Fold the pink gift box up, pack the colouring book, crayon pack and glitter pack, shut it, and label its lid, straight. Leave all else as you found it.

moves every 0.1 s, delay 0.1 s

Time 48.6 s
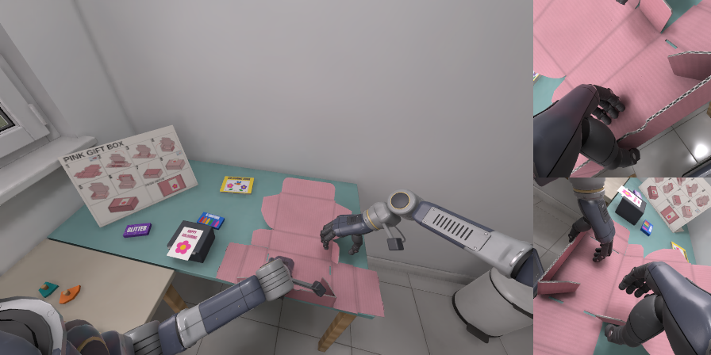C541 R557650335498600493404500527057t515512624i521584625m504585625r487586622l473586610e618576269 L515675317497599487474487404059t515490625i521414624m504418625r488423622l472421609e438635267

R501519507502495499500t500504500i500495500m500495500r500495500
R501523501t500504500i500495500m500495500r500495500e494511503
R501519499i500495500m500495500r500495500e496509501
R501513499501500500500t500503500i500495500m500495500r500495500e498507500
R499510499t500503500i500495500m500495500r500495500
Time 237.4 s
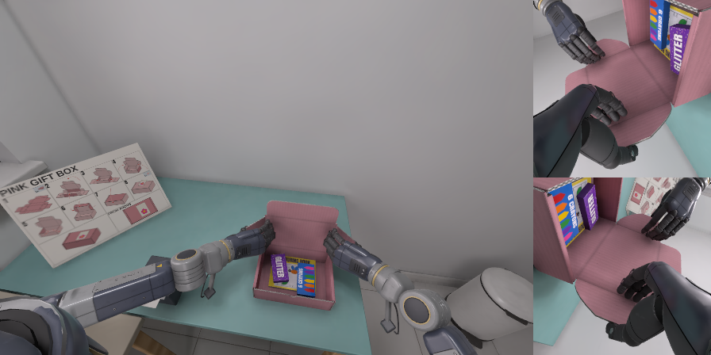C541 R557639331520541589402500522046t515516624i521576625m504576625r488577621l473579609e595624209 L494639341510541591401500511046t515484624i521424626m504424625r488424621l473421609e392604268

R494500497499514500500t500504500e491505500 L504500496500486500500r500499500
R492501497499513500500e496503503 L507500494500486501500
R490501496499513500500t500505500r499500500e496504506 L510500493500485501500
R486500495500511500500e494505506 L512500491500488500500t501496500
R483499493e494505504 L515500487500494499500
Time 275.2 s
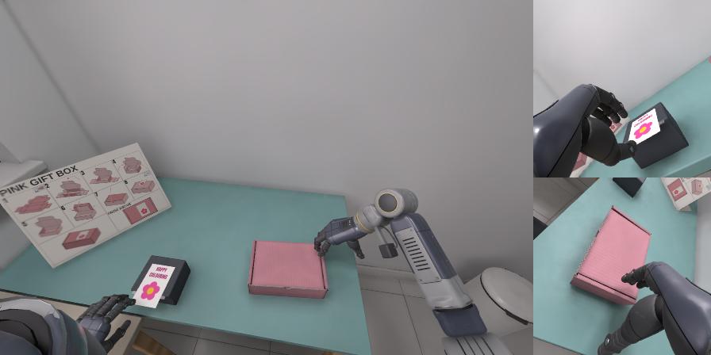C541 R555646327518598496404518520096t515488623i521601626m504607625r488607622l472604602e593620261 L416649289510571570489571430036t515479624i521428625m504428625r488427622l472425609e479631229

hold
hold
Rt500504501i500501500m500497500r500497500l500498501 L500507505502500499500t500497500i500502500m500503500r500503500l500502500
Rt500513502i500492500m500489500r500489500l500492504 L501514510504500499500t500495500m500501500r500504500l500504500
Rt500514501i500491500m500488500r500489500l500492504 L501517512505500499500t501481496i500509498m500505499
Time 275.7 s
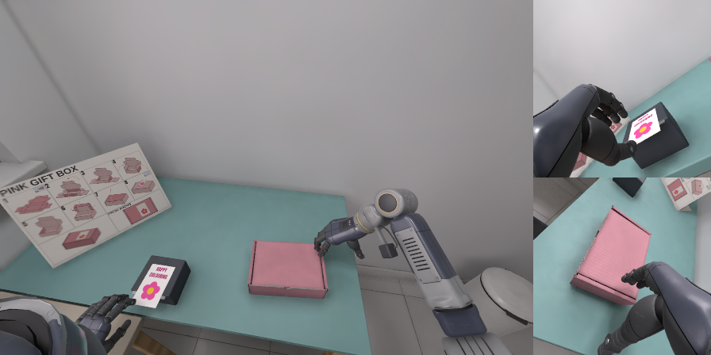C541 R555646327518598496404518520096t515488623i521601626m504606625r488606622l472604603e593620261 L416650290510570571490571431035t515478624i521428625m504428625r488428622l472426609e479631226

Rt500511500i500491499m500488500r500489500 L501517511505500499500t500496500i500502500m500501500
Ri500498499m500495500r500490500l501494503 L501515511t501486496i500508498m500506499
Rt500502498i500496500m500495500r500496500l501494503 L501511511502500500500t499508502i500498501m500500501
Rt500502498m499496500r500497500 L502508510502500500500
Rt500506501i500491500m500494500l500497501 L502505509
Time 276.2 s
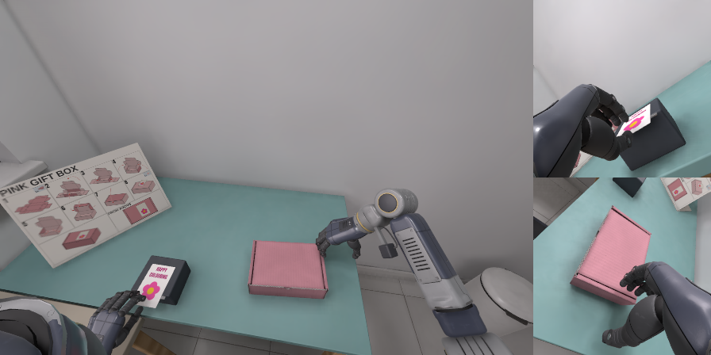C541 R555646327518598496404518520072t515504625i521591625m505591625r488589622l473593608e593620261 L417659297512565575491576436015t516465622i521436624m504433625r488431622l472429609e477631227

Rt500502500i500499500m500498500 L501502506
Rt501512500i500495500m500497500
Rt500499499i500503500m500501500
Rt500497500
hold
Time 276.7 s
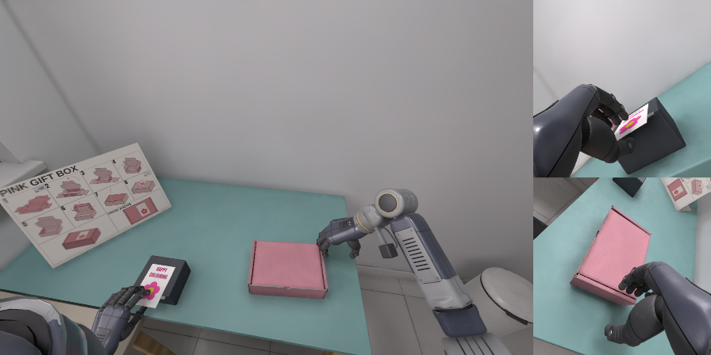C541 R555646327518598496404518520058t515512625i521584626m504586625r488589622l473588610e593620261 L417660300511564576491577437027t515474625i521432625m504432626r488431622l472429609e477632227

Lt500494500i500505500m500506500r500505500l500505500
hold
Lt500494500i500505500m500506500r500505500l500505500
Lt500495500i500505500m500506500r500505500l500505500
Lt500495500i500505500m500506500r500505500l500505500
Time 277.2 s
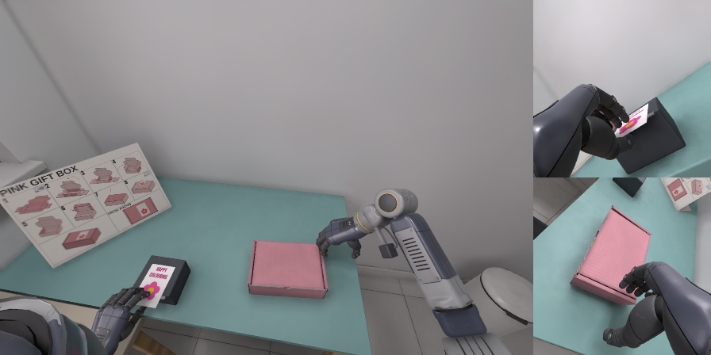C541 R555646327518598496404518520066t515507625i521587625m504587625r488589622l473588610e593620261 L417660300511564576491577437017t515469625i521437625m504437626r488436622l472434609e477632227

Lt500495500i500505500m500506500r500505500l500505500
Lt500494500i500505500m500506500r500505500l500505500
Lt500494500i500506500m500506500r500505500l500506500
Lt500494499i500506500m500502499r500505500l500506500
Li500502500m500504498r500507500l500507500
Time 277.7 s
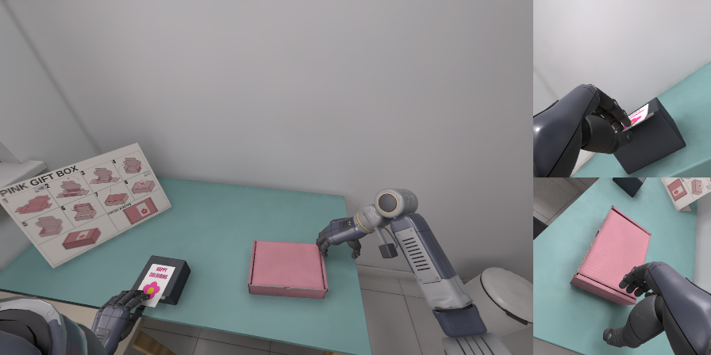C541 R555646327518598496404518520066t515507625i521587625m504587625r488589622l473588610e593620261 L417660300511564576491577437004t515463625i521444626m504444627r488444622l472442609e477632227

Lt501489496i500504498m501506497r500507500
Lt502483494i500508496m501507497r500502499
Lt502480492i499509495m501508496r501504498
Lt502482493i499509496r501505498
Lt502485494i499510496m500508496r501504498l500501500
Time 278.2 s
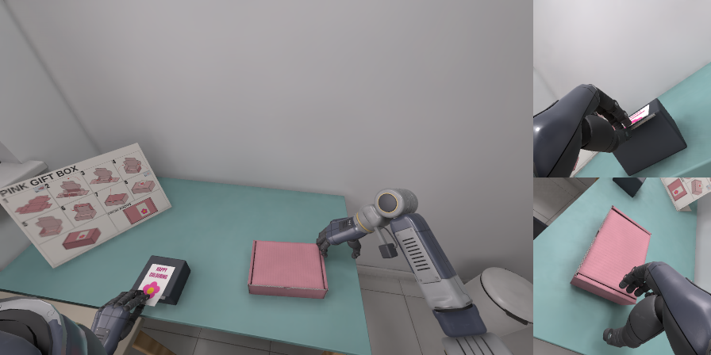C541 R555646327518598496404518520066t515507625i521587625m504587625r488589622l473588610e593620261 L417659300511564576490577437000t515458624i521445625m504445626r487447622l472449609e476632227

Lr501505498
hold
L500501499r500504498
L499496498
L499491497
L499486496
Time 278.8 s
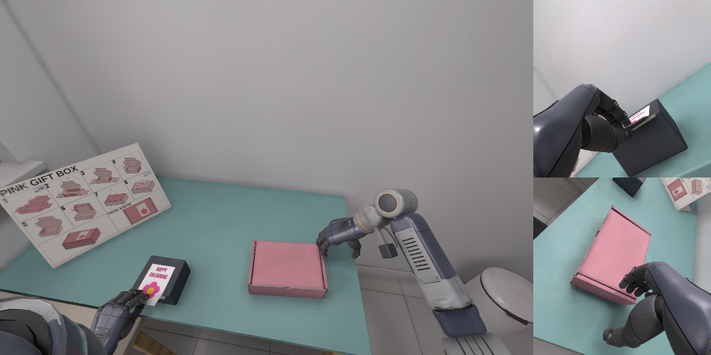C541 R555646327518598496404518520066t515507625i521587625m504587625r488589622l473588610e593620261 L417659300511564576490577437000t515458624i521447625m504446626r487448622l472450609e477632227

L499482495
L499477495
L499472495499500500500
L500464496497500500500
L501460499495500501500
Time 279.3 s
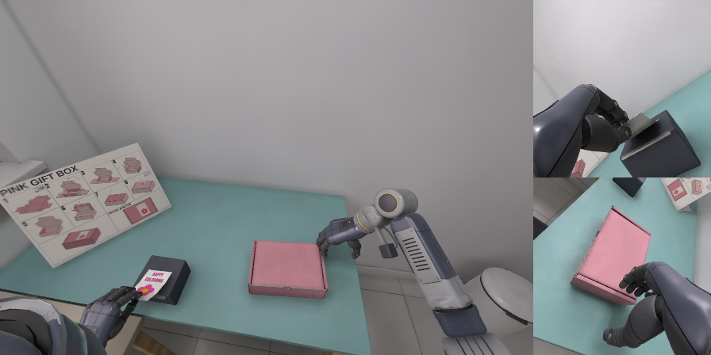C541 R555646327518598496404518520066t515507625i521587625m504587625r488589622l473588610e593620261 L417648298511565575491576436000t515457624i521446625m504447625r488451620l472450609e478631226

L506462509492500501500
L511470521490500501500
L518481534490500501500
L523489542490500502500
L526491545489500502500m500505498r500499501
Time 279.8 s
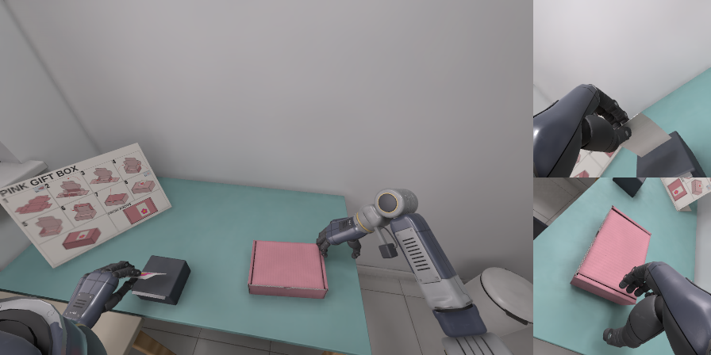C541 R555646327518598496404518520066t515507625i521587625m504587625r488589622l473588610e593620261 L422631306510576564489565425000t515457624i521446625m504447625r488452620l472450609e476631224

L526491546489500502500
L526492545490500502500
L527493542491500501500
L532494535493500501500
L538496526495500501500
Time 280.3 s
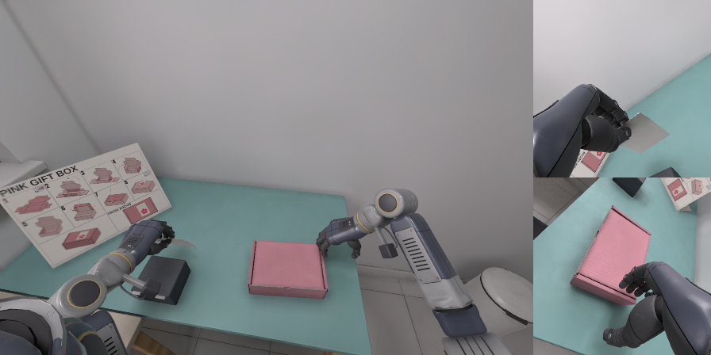C541 R555646327518598496404518520066t515507625i521587625m504587625r488589622l473588610e593620261 L436627330508588547487548413000t515457624i521446625m503447626r488450621l472450609e462636230

L544498515
L548499507
L550501502
L551502499501500500500
L551502498502499500500
